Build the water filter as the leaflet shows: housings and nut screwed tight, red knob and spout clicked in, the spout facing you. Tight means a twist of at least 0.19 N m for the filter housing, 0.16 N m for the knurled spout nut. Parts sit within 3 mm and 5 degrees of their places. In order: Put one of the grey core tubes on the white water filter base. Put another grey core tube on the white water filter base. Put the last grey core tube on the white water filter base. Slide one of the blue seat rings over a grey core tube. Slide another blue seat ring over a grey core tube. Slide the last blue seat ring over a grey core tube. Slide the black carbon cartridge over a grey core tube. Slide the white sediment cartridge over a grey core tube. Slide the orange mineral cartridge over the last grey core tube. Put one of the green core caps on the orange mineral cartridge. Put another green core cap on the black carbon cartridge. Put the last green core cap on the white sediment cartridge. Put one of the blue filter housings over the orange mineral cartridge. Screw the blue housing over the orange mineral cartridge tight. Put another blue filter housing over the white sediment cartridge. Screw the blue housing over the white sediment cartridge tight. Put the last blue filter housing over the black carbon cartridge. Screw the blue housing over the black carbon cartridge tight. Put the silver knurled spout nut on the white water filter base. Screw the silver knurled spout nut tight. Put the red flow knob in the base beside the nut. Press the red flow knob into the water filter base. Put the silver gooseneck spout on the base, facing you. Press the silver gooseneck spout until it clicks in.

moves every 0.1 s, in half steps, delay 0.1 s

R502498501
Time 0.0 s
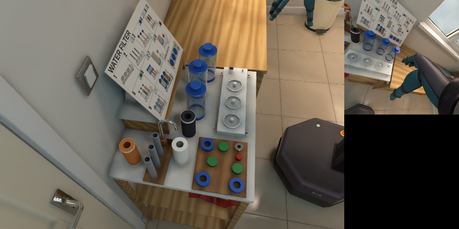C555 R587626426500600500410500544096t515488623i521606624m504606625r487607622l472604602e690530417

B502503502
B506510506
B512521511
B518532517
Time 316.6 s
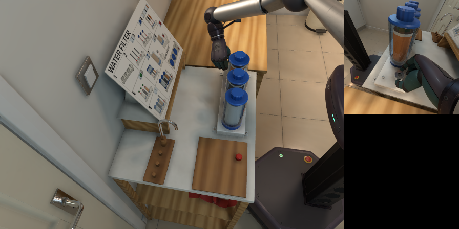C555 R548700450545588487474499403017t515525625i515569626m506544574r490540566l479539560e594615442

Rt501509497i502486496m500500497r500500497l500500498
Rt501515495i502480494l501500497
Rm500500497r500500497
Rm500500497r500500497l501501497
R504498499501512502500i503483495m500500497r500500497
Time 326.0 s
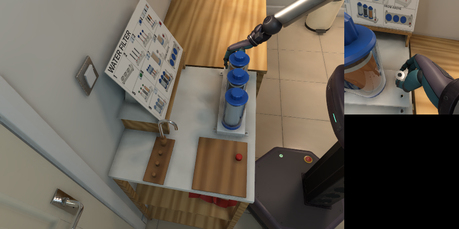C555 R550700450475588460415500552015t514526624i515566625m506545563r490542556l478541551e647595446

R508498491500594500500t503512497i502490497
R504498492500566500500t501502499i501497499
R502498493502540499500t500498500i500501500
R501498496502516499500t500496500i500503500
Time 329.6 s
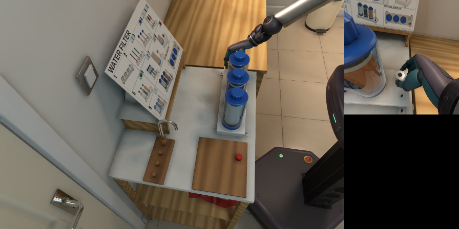C555 R550700450475588459414500552014t514527625i515567625m507544564r490541557l479541552e647595446

R506500492500594500500t503514497i502488497
R502498493502568499500t501504499i501496499m500499501
R501498496502542499500t499498500i500501500r500499500l500499501
Rt500496500i500503500
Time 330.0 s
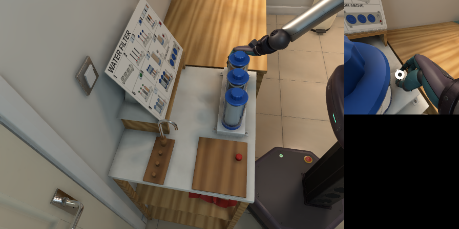C555 R550700450458588477452500588015t514526625i515568626m507544563r490542557l478541551e655599445

R499500498500500500500t500494500i500504500m500500501r500499501
R498500501500476500500t501492500i500507500m500500505r500498503l501499504
R497500503502452499500t501495500i500504500m500500506r500499506l501499503
R496498506502422499500t501498500m500500506r500500504
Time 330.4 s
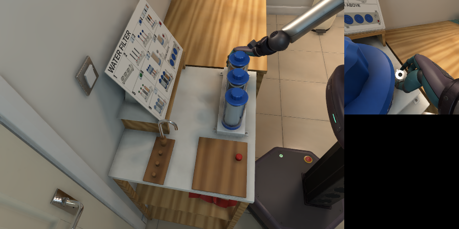C555 R550700450459588476450500587024t514519625i515574626m507543567r490540559l478540554e654600446

R493498504502398499500m499500506r500500503l500500504
R493498504500382500500r500500502
R493498504500374500500l500500504
R494498502500372500500m500500501r500500502e406534521
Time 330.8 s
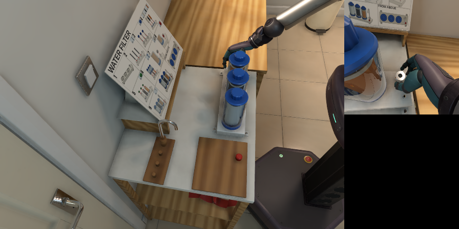C555 R549700450479588458410499544026t515519625i515575626m506543573r491539563l478539558e649595446

R494498500500372500500
R492498496500372500500r500500502
R492498494499372498500
R491498491499372498500r499501501
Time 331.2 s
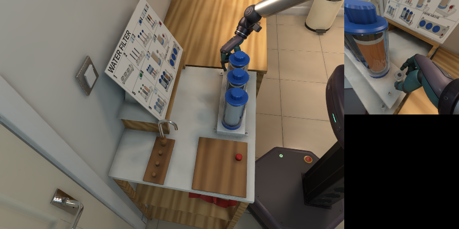C555 R549700451513589456404499471025t515519625i515575626m506543574r491539565l479539559e632602449

R492498490499374498500t500506500i500494500
R494498487499382498500
R496498489499396498500i500494500
R499498490499424498500t500505500i500494500
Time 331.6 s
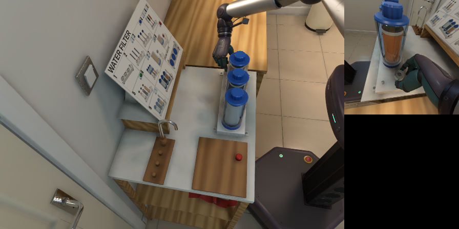C555 R549700450539589476448500415018t515524625i515570626m506543574r490540566l478539560e606612446

R499498492500452500500t500505500i500493500
R503498495500476500500t500501499i500497499
Rt500507498i501491497m500500499r500500499l500500499
Rt501514496i502485495m500500497r500500497l501500497
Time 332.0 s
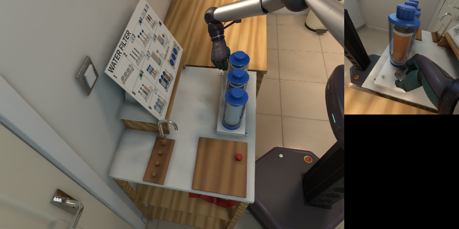C555 R548700450545589488474500403016t515525625i515568626m506543574r490540566l478539560e595615442

Rt502518496i503482495
Rm500500497r500500497
R502498499500502500500m500500497r500500497l501500498
R504498499500514500500m500500497l501500498
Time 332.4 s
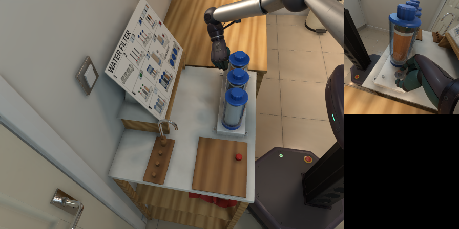C555 R548700450545589488474500403014t515527624i515568625m506543570r490540563l479539557e594615442

R504498501500530500500m500500497r500500497l500500498
R505498503500560500500i502482495m500500497r500501497l500500498
R508498504500586500500
R508498504500600500500m500500497r500501497l500501498e618468537
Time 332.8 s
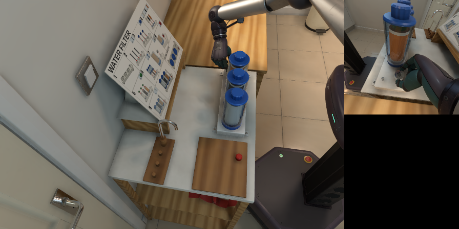C555 R548700450542588479455500411014t514527624i515567625m506543567r490540559l479540554e598614443

R509498503500600500500
R509498501498596501500
R509498501498594501500m500501498r500501499l500501498
R510498499499594503500
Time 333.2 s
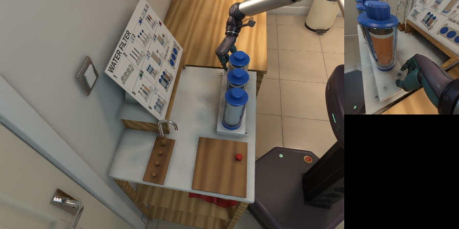C555 R549700451524588460414500449014t514527624i515567625m506543564r490541557l478541552e618608449

R510498499501588502500t502512497i502487497m500501499l500501499
R509498497500570500500t501504499i501496499m500500501l500500501
R505498496500548500500t500499500i500501500m500499501r500499501
R503498497500522500500t500497500i500503500m500499501
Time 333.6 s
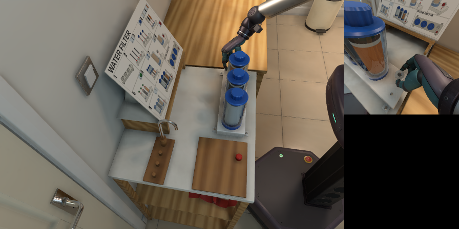C555 R549700451503588453400500494015t513526624i515568626m506544563r490542556l478541551e634600449

R501498496500504500500t501495500i500505500
R497498499500480500500t501493500i500506500m500499505r500500502l501498503
R495500497500456500500t501495500i500504500m500500506r500501505l501499503
R492500496500422500500m500500506r500499506l501498504
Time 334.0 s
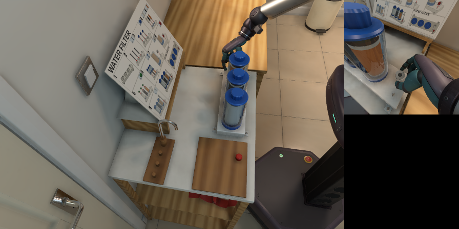C555 R549700450503588453400500494023t514520624i515574626m506543566r490541558l478540553e636599448

R492500494500396500500t501507500i500493500m500501507r500499507l501499505
R492498494500388500500t501506500
R494498494500398500500t501506500i501493500l500500503
R496498493500424500500t500505500i500493500m500500501
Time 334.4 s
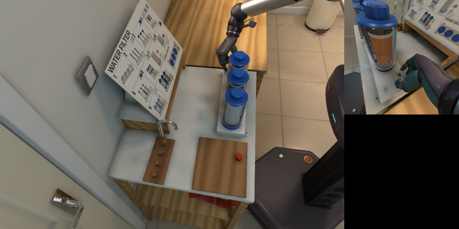C555 R549701450527589462420500441018t515524624i515569626m506543574r490540566l479539559e619607449

R500496494500452500500t500502500i500495499
R501498496500476500500t500508498i501490497m500500498r500501498l500500499
R501498497t501515496i503484495m500500497r500500497l501500497
Rt501517495i503482494m500500497
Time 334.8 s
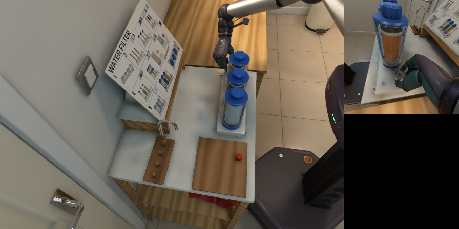C555 R549701450537589471439499420015t515525624i515567625m506544574r490540565l479539559e607612446

Rt501518495i503482495m500500497r500500497l501501497
Rt501517495m500500497r500500497l501500497
Rm500500497
Rm500500497r500500497l500500498
R501496497
